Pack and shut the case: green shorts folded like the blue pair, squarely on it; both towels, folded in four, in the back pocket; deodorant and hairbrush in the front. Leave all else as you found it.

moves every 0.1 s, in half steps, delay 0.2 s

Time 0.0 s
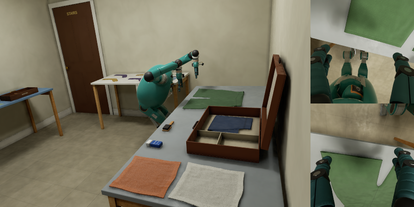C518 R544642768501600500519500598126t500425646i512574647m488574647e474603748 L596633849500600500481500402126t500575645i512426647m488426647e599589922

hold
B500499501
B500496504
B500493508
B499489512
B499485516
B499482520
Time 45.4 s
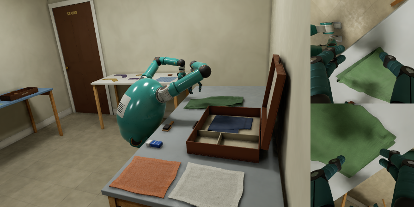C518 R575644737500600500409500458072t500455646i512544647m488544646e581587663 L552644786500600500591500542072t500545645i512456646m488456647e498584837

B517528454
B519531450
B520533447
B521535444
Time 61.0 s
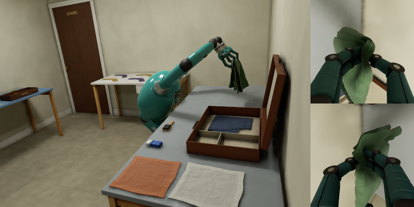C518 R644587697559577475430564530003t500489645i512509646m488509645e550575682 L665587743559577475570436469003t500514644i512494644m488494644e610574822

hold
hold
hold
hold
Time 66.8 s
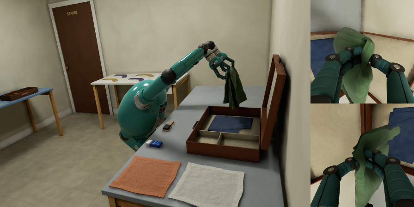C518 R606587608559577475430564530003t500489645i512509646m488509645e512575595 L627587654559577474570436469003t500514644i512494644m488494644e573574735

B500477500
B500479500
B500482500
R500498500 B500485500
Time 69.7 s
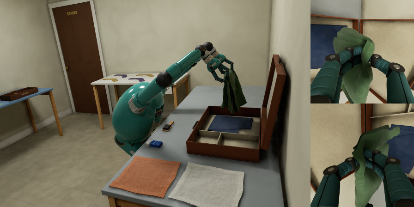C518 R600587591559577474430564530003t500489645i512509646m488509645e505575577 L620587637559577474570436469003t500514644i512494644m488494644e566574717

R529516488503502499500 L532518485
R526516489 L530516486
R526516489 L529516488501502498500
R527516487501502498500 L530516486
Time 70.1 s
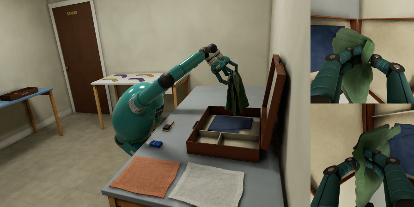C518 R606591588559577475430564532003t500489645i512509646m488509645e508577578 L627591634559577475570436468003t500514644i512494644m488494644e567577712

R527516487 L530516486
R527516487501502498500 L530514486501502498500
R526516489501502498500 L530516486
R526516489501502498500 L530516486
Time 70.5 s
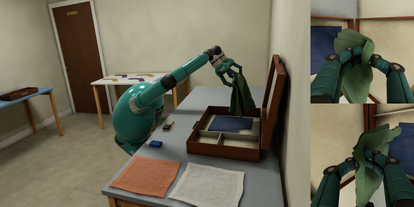C518 R611594585559577475431564533003t500489645i512509646m488509645e511580580 L633594631559577474569436467003t500514644i512494644m488494644e567579707

R527516487 L527516487501500498500
R521520491 L520520489
R511524494 L511526494
R508526497500500500500 L508526497
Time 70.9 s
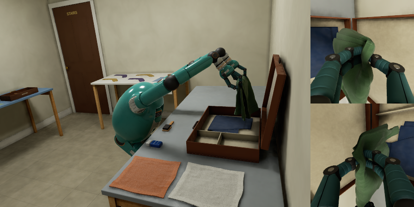C518 R617598583559576474432564534003t500489645i512509646m488509645e515583583 L639598628559577475568436465003t500514644i512494644m488494644e567583701

R506526496 L508524497500500500500
R506526496502500501500 L508526497
R506526496 L509528495
R508526497 L509526495500500500500
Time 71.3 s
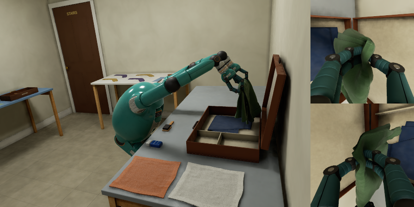C518 R619604582559577474431564534003t500489645i512509646m488509645e516585582 L641604627559577475569436465003t500514644i512494644m488494644e568586700

R508526497 L506526496
R509526495 L506526496501500503500
R507524494501500503500 L508524497
R503516497 L503516497
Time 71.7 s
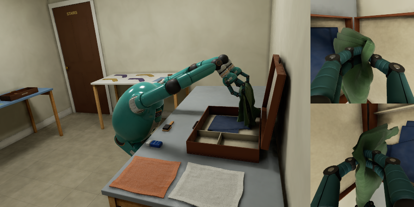C518 R621610581559577475431564535003t500489645i512509646m488509645e517588581 L643610626559577475569436465003t500514644i512494644m488494644e570588700

hold
hold
L500498500
R500498500
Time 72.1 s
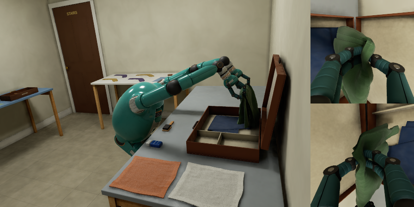C518 R621613581558578475430563535003t500489645i512509646m488509645e518590580 L644613626558578475570437465003t500514644i512494644m488494644e571590700

hold
hold
hold
hold
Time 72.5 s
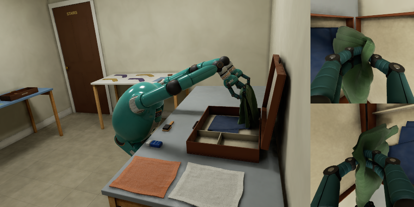C518 R621613581558578475430563535003t500489645i512509646m488509645e518590581 L644613626558578475570437465003t500514644i512494644m488494644e570590699

hold
hold
hold
R497508501501502503500 L497508501501500503500
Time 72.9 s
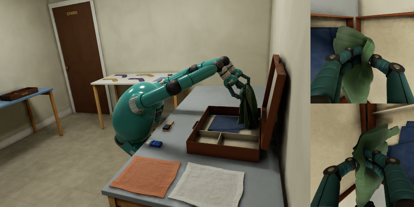C518 R621613581558578475430563535003t500489645i512509646m488509645e518590581 L644613626558578475570437465003t500514644i512494644m488494644e570590699

R495518502502502505500 L495518502502500505500
R492524503504500506500 L492524503503500508500
R492522503504500506500 L492522503503500508500
R490520504503500508500 L489520506503500508500
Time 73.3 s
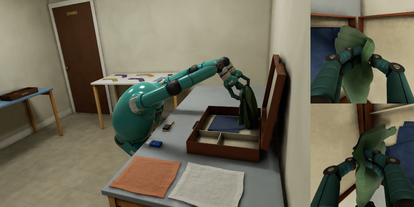C518 R621616581555580476429560536003t500489645i512509646m488509645e518590581 L643615626556580476571440464003t500514644i512494644m488494644e571591699

R486518507502500510500 L486518507505500509500
R485518509504500510500 L485518509505500509500
R484518508504500510500 L484518508504500510500
R484518506504500510500 L485518509504500510500
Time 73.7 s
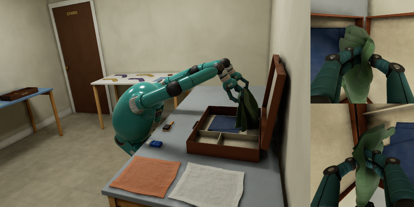C518 R618620582550584478425555538003t500489645i512509646m488509645e519592580 L640620628550584479575445462003t500514644i512494644m488494644e571592700

R484516506505500509500 L485518509504500510500
R486520507505500509500 L488520508503500508500
R489522506504500510500 L491522507503500508500
R491524505502500510500 L491524505504500510500
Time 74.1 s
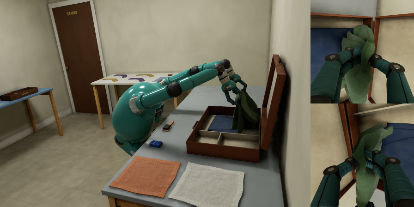C518 R615624584544588481422548539003t500489645i512509646m488510645e519593579 L637624629544588481579452461003t500514644i512494644m488494645e572593700

R491524505503500508500 L490524504504500510500
R490524504505500509500 L491524505505500509500
R490522504504500510500 L491524507505500509500
R491524505504500510500 L489524506502500510500
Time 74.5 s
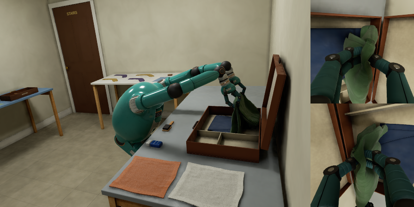C518 R613630585538591484418541540003t500490645i512509646m488510645e520594579 L635629631538591484582459459003t500514644i512494644m488494645e573595700

R491522505503502508500 L491522505503500508500
R494514504502502505500 L497514503502500505500m500522488
L497504501
hold
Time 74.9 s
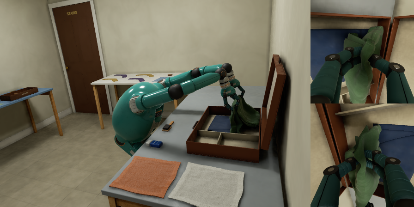C518 R611635587532594486416535542003t500490645i512509646m488510646e521596580 L633634632532594486584465458003t500514644i512494644m488494645e574597700

hold
hold
hold
R489504506 L489506506502500501500
R476512510501500503500 L476512510503500503500
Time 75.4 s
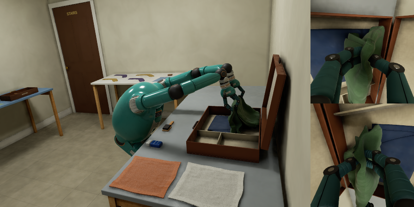C518 R611635587531594486416534542003t500490645i512509646m488510646e521597580 L633635632531594486584466458003t500514644i512494644m488494645e574597700

R471514512502500505500 L472514514502500505500
R470514514502500505500 L472514514
R473514513502500505500 L472514514500500504500
R473516513502500505500 L472514514502500505500
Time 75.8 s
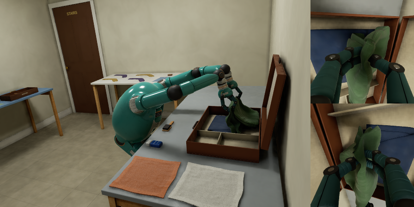C518 R606637589529595487415532542003t500490645i512509646m488510646e519597577 L628637634529595487585468458003t500514644i512494644m488494645e575597704

R470518514503500503500e484498480 L470518514502500505500
R468520515503500503500e484498480 L470522515502500505500
R469522513502500505500e485500483 L470524515502500505500
R468524515502500505500 L470524515502500505500
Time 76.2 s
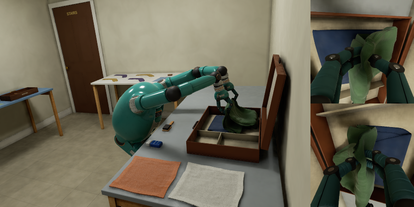C518 R601641592527596488414529542003t500490645i512509646m488510646e516597573 L623640637527596488586471458003t500514644i512494644m488494645e577597711

R470522515502500505500 L470522515502500505500
R470524514502500505500 L470522515502500505500e501496522
R473524513502500505500 L473524513502500505500e501498518
R476526511502500505500 L476526511502500505500
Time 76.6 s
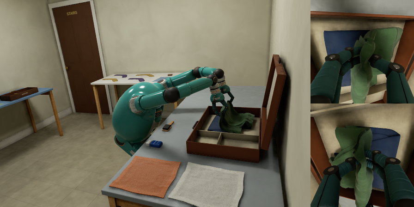C518 R593646595523597490413525543003t500490645i512509646m488510646e513597569 L615646640523597490587475457003t500514644i512494644m488494645e578599716

R476528510503500503500 L478528510
R476528510503500503500 L477528512502500505500
R478528510502500505500 L476528511502500505500
R480528511 L478528510500500504500
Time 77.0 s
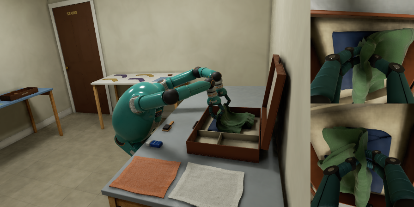C518 R588652598521597491413522543003t500490645i512509646m488510646e511599566 L610652643521597491587478457002t500514644i512494644m488494645e579599720

R481526509501500503500 L484526508501500503500
R484522506503500503500 L486524507501500503500
R488520503 L488522503501500503500
R490522504501500503500 L490522504501500503500
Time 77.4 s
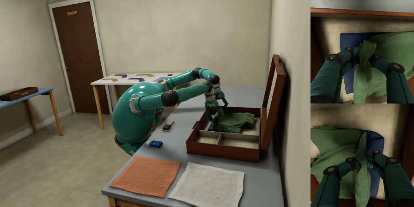C518 R583658600518598492412520543003t500490645i512509646m488510646e510601564 L606658645518598492588480457002t500513644i512494644m488494645e580601722

R490522504501500503500i500474486 L490522504501500503500
R490520504501500503500 L489520506501500503500
R493512501 L492512503501500503500
R497504501
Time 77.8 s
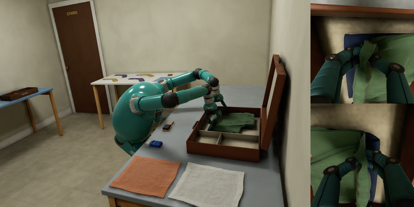C518 R581663601516598493412518543003t500490645i512509646m488510646e510603563 L603662646516598493588482457002t500513644i512494644m488494645e580603723

hold
hold
R497504503501500503500 L497504501501500503500
R494506504502500505500 L497506503
R494506504 L496508505503500503500
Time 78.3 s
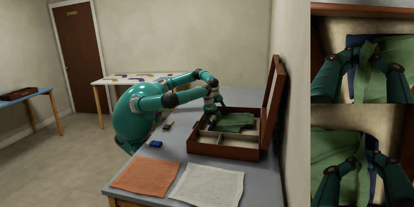C518 R580664601516599493412517543003t500490645i512509646m488510646e510604563 L603663646515599493589483457002t500513644i512494645m488494645e580604724

R494506504500502504500 L493508506502500505500
R494508504502502505500 L493508506502500505500
R494508504 L494508504
R497504503501500503500 L497506503501500503500
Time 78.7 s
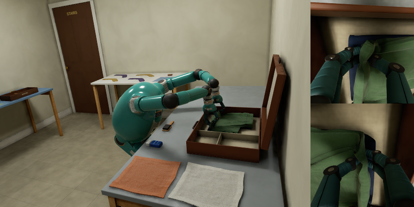C518 R579665602512599494411514544003t500490645i512509646m488511646e510605563 L601665647512599494589486456003t500513643i512494645m488494645e581605724

hold
hold
hold
hold
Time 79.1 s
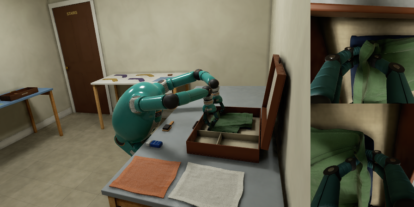C518 R578666603511599495411512544003t500490645i512509646m488511646e511605563 L601666648511599495589488456003t500513643i512494645m488494645e581605724

Rt500527483i500478488m500478488 Lt500475486i500517490m500519490
Rt500509494i500495496m500494496 Lt500491495i500501497m500502497
Rt500486500i500514500m500513500 Lt500511501i500482501m500483501
R501500498t500478501i500521500m500520500 L501500498t500519502i500476502m500476502
Rt500476502i500522501m500521501 Lt500521503i500477502m500476502
R503498499502500501500t500486500i500512500m500512500 L503498499i500488501m500487501
Rt500496500i500504500m500504500 L503498499502500501500t500508501i500496500m500496500
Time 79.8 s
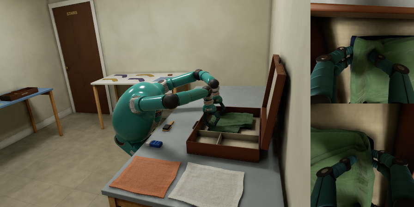C518 R578666602511599495411512544032t500475645i512524646m488525646e511605563 L601666648511599495589488456033t500526645i512476646m488476647e581605724

Rt500501500
Rt500505500i500496500m500496500
R500500500499500502500t500511498i500491499m500491499 L500498500499500502500t500496499i500503499m500504499
R503498499t500516496i500487497m500487497 Lt500488497i500508498m500509498
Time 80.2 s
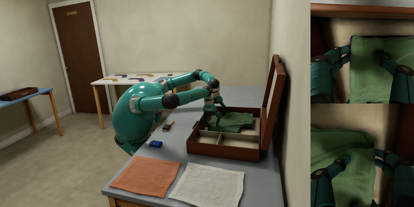C518 R579666602510599496411511544047t500467645i512532646m488532646e511605563 L601665648510599496589489456050t500535646i512468647m488468647e581605723

Rt500511497i500491498m500490498 L503500499t500482495i500512497m500513497
Rt500504500i500495500m500495500 L503500499t500486497i500510498m500510498
R500498500t500499502 L501498498t500494500i500506500m500505500
R503490499t500498502i500500501m500500501 L501490498t500513503i500490502m500490502
